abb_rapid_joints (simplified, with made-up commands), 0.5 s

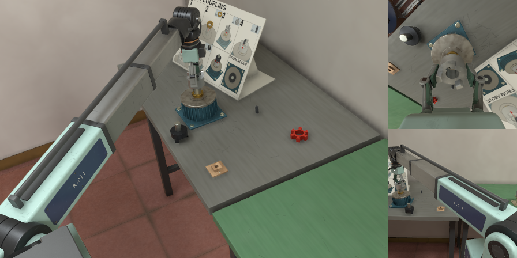R joints 58 97 215 172 0 -97 -109, 495 -714 154, 0 0 -100, 78 -63 0, 58. Torso joints 663. Base. Camera -673 -97 975, 70 -35 -62, -53 -84 -13
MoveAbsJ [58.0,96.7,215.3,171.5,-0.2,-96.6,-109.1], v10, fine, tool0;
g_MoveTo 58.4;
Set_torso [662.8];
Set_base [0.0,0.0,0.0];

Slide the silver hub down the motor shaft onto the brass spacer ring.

MoveAbsJ [58.0,95.7,215.1,171.5,-0.2,-95.7,-109.1], v20, fine, tool0;
g_MoveTo 48.4;
